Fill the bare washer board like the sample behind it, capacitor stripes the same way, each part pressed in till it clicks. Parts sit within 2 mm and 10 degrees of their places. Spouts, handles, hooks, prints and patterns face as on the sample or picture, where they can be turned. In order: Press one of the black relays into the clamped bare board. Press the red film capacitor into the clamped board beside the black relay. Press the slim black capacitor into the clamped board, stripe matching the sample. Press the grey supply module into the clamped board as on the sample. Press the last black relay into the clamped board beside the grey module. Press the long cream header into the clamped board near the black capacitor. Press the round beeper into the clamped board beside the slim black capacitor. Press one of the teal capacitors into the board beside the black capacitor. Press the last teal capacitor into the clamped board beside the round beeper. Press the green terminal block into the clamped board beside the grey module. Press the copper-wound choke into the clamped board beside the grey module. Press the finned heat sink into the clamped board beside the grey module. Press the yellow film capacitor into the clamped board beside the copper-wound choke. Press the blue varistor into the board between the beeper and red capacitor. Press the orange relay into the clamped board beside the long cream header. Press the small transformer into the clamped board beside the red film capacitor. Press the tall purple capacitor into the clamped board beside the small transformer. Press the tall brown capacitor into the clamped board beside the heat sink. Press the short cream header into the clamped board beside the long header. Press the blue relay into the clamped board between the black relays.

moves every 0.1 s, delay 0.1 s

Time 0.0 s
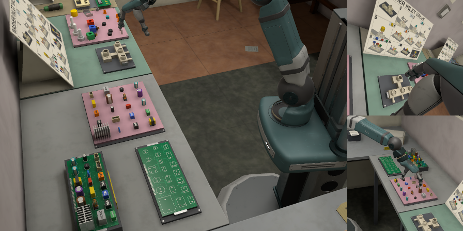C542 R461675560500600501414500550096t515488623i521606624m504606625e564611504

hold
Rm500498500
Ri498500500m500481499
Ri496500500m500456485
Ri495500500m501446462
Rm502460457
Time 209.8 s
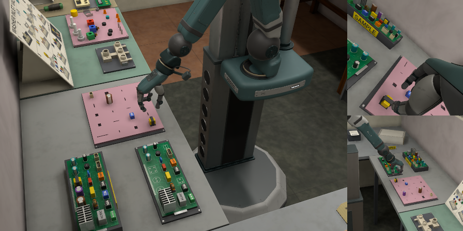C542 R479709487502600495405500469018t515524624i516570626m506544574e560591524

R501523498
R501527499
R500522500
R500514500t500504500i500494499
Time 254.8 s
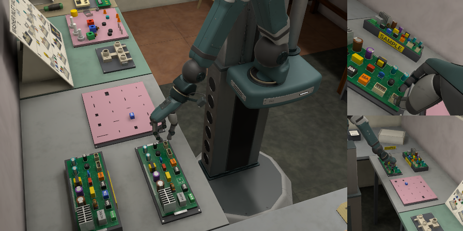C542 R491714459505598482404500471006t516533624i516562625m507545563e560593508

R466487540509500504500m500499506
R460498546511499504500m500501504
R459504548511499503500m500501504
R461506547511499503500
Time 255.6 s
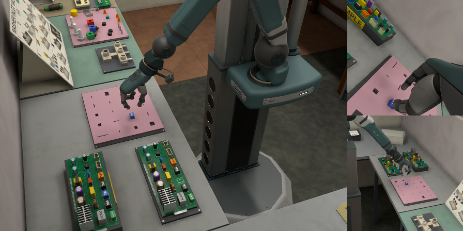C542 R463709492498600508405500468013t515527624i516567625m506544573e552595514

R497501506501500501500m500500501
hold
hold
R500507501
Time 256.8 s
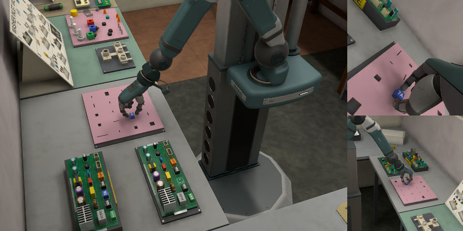C542 R461722495497599509405500468010t515529624i516564625m506544574e542600513

R500500500i500496500
Rt500503500i500496500
Ri500495500
Rt499500500i500498499
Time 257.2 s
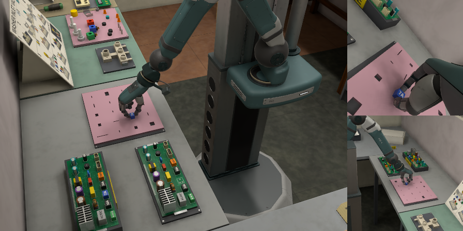C542 R461723495497599509405500468005t515532624i516560626m506544574e541600513

Rt500504499i501494498m500500498
R500499500t501509497i502491496m500500497
R500491500t501511497i502490497m500500497
R501480500t501511497m500500497
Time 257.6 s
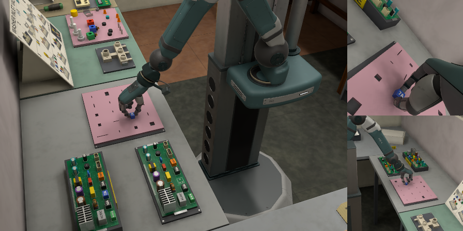C542 R461722495497599509405500468004t515532624i516558625m506544572e543600513

R503466498i501490497m500500497
R506457492499500499500m500500497
R518465477496500498500m500500497
R531480462493501497500
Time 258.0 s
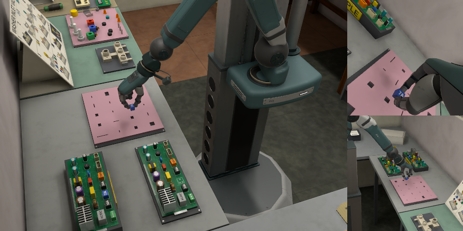C542 R462709493497600509405500468003t515533624i516558625m506544569e552595514

R537494453491500496500m500500497
R539502451491500496500
R538506453491499495500m500500497
R535506456492499495500
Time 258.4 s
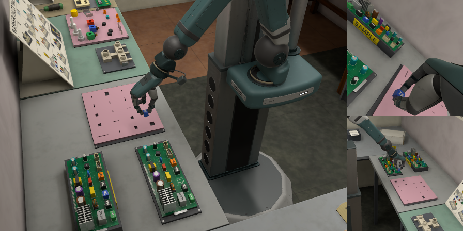C542 R477705475502600497405501468004t515533624i516558625m506544566e562592513

R527505465494499496500m500501497
R518504476496499497500
R510503487
hold
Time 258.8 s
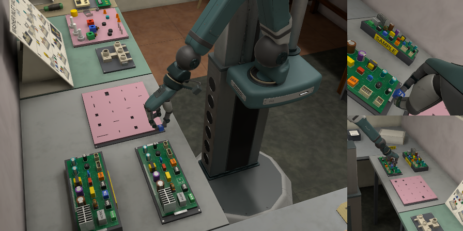C542 R489707461507599489406503467004t515533624i516558625m506545563e565592510

hold
hold
hold
hold
B504500500
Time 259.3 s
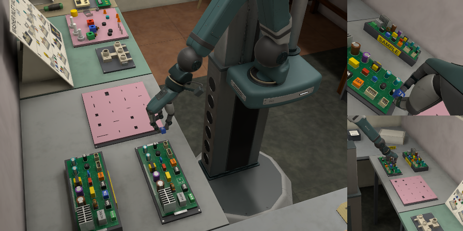C542 R489707460508599488406503466004t515533624i516558625m506545562e565592510

B515500499
B530500497
B544500496
B553500495
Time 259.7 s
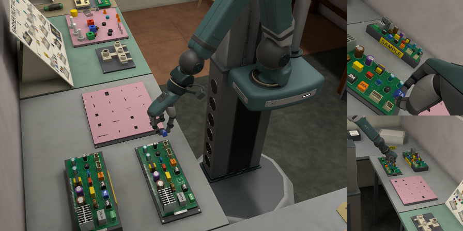C542 R491707454508599488406503467004t515533624i516558625m506545562e567592504

B556500494
B554500494
B546500495
B533500497
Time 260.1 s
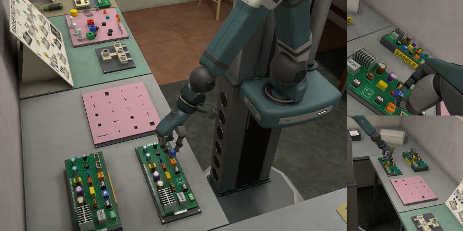C542 R498707433507599488405503468004t515533624i516558625m506545562e574592483

B517500498
hold
hold
hold
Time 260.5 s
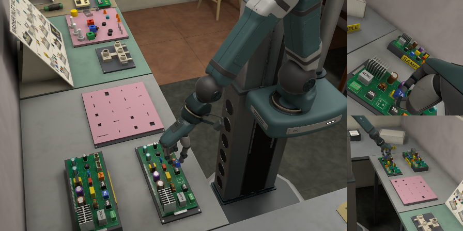C542 R500707425507599488405503469004t515533624i516558625m506545562e577592474

hold
hold
hold
R503507496500499499500
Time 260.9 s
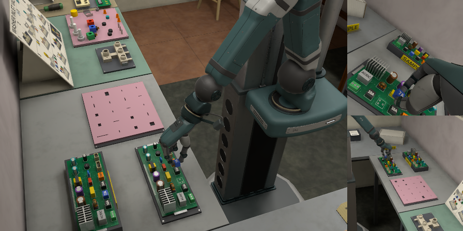C542 R500707426507599488405503469004t515533624i516558625m506545562e577592474

R506515493501499497500
R505524494
R503529496500499499500
R502524498
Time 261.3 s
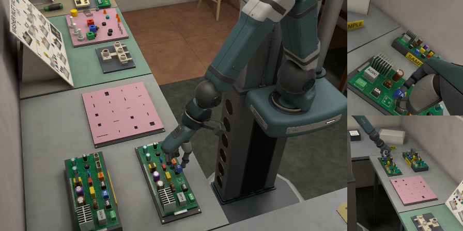C542 R502715424510599489406506468004t515533624i516558625m506545562e570594470

R501515499
R500507500
R500504500
R500502500
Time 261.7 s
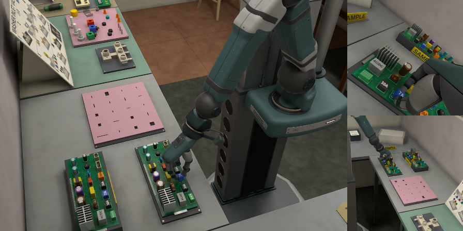C542 R502721423510599489406506467004t515533624i516558625m506545562e567596468

R500502500
R501501500499500501500
R501501499498501502500
R501501499498501502500
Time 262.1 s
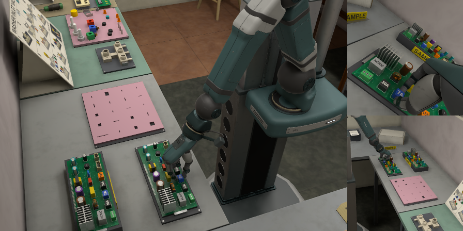C542 R503721423509599488406505467004t516533624i516558625m506545562e567596467

R502501499498501502500
R502501499498501502500
R501502499498501502500
hold
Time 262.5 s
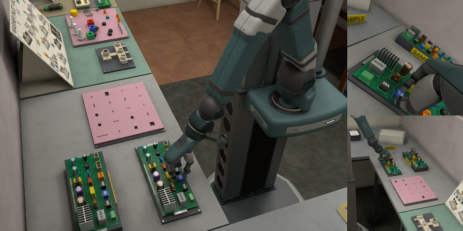C542 R503722423506599485405501469004t515533624i516558625m506545562e567596467

R501501499
hold
hold
R501504500t503518494i503483493m500499501
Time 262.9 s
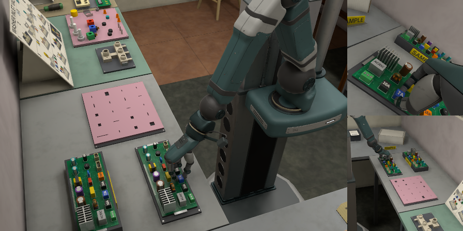C542 R503722423505599484405500469004t515533624i516558625m506545562e567596467

R501507500t504528488i505474487
R501509500500500500500t504528488i505473487
R502511500t504529488
R502511500t503528488i505472486
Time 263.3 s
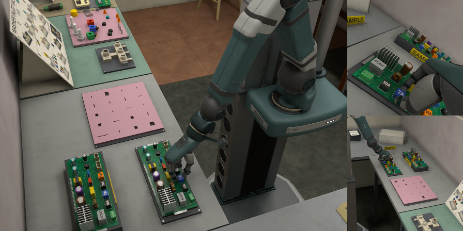C542 R503722423504599483405499469002t515534623i517557625m506544563e566596467

Rm500501499
R501504499
R500498499
R500498499
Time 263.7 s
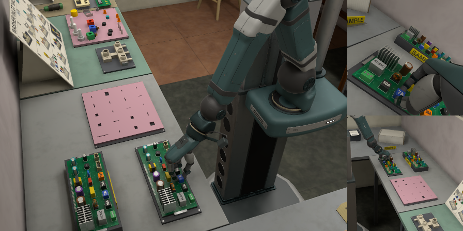C542 R503722423505599484405499469002t515534623i516558625m506545563e566596467

hold
hold
Rt503523491i504477489
R501500500t502516495i503483494
Rt501506498i501494498
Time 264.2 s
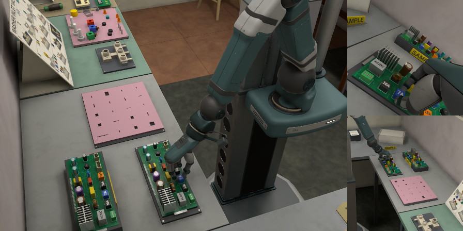C542 R503722423505599484405500469003t515534623i516558625m506545562e567596467

Rt500499500i500501500
Rt500497500i499502500
Rt500496500i499503500
hold
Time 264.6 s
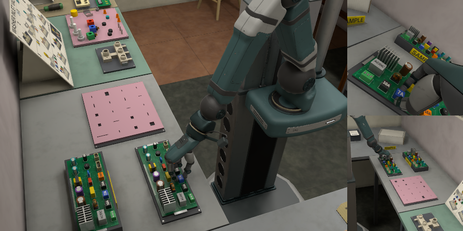C542 R503722423505599484405500469006t515532624i516560626m506545562e567596467

Rt500499500
Ri500501499m500499505
Ri500502500m500498507
R500497500t500500501m500497506
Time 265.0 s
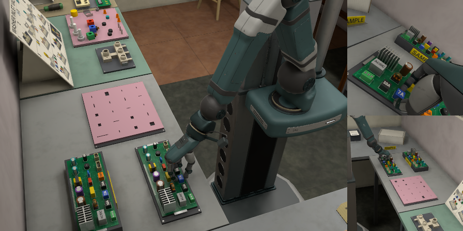C542 R503722423505599484405500469009t515530624i516562625m506545564e567596467

R500494500i499501500m500500505
R499492499m500500505
R499491498500499500500t500505500i500495500m500501505
R500494498502496501500t500506500i500496500
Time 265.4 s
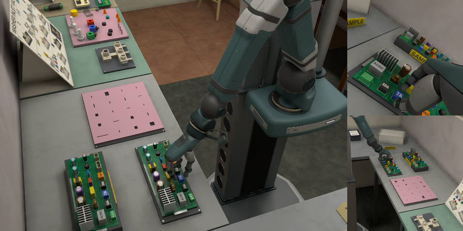C542 R503719422505599484405500469009t515530625i515564625m506543572e569595469

R501498498504493502500i500495500
R500500499505492502500t500505500i500495500
R500500499505492502500t500505500
R500499499505492502500t500505500i501495500
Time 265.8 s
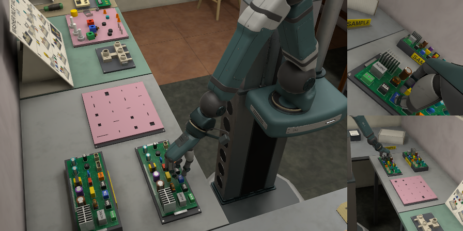C542 R503718422504599490408499460000t515536625i516558626m506544575e570594469

R501500499505492502500t500505500i501495500
R501501499505492502500t500504500i501495500
R500502499505492502500t500504499i500496499m500500499
R500503499503495502500t501509497i501492497m500500497
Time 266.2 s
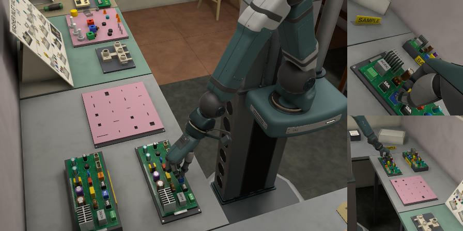C542 R503718422501600498414500449000t515541625i517554626m506544575e569595468

R501504499
R501507500t501511496i502491496m500500497
R501511500t501514495i502488495m500500497
R501515500m500500497
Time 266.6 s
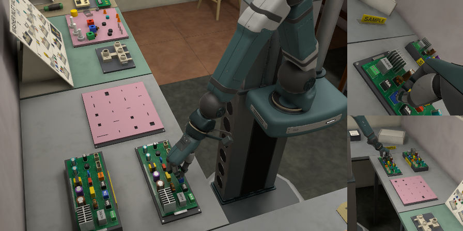C542 R503719422499600500416499446000t515542625i517553625m506544571e569595468

R501518500m500500497
R501518500m500500497
Rm500500497
Rm500500497
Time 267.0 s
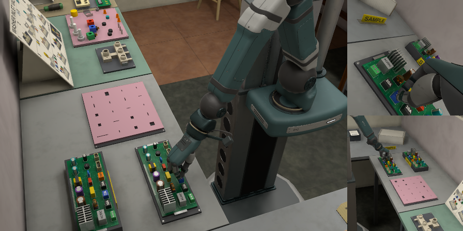C542 R504719422499600500416499446000t515542624i516553626m506544568e569595468

hold
R500516500m500501497
R500508500
R500495500
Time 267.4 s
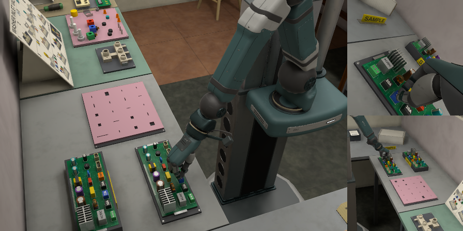C542 R504719422500600500416500446000t515543624i516553626m507545563e569595468

R500473500
R501450503500500501500t502511496
R504447517504497503500t502502499i501497499m500500502
R506458532508493504500t501484501i499514501m500500504
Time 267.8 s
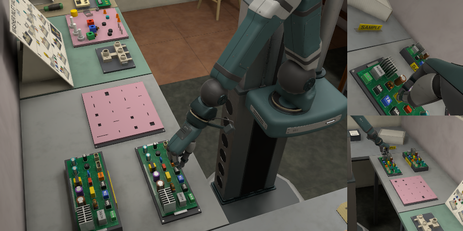C542 R504705423499600501416499446000t515543624i516553625m507545563e578592473

R507479545512491506500t501472500i499526500m500499508
R508496552514490507500t500473500i499525500m500499505
R506504544512492505500
R504505530508495503500m500500505
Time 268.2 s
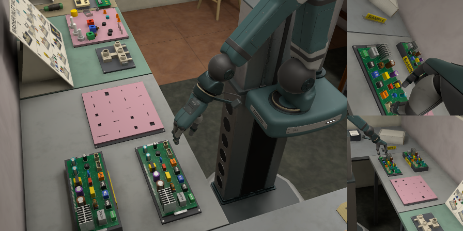C542 R507697443489598517424502435029t515517625i515578626m507544570e593589484

R501503517505498501500
R500501507502499500500
hold
hold
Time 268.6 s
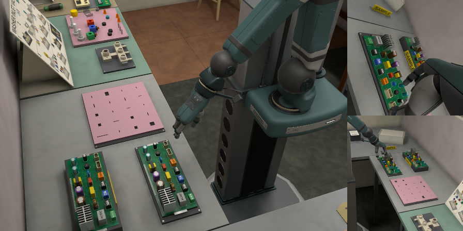C542 R507698448486597522426505433034t515513624i515580626m507544575e597589485

hold
hold
R499500501
hold
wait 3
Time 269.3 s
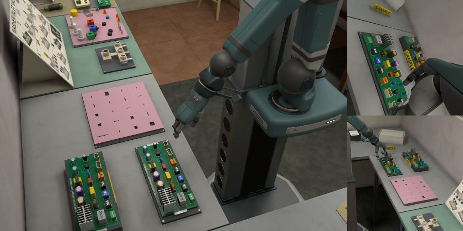C542 R507698449486597522426505433034t515513624i515580626m507544575e596589485

hold
hold
hold
hold
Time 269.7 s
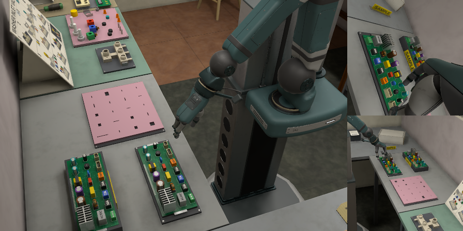C542 R507698449486597522426505433034t515513624i515580626m507544575e596589485

hold
hold
hold
hold
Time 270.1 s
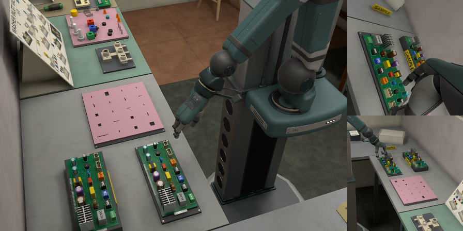C542 R507698449486597522426505433034t515513624i515580626m507544575e596589485

done
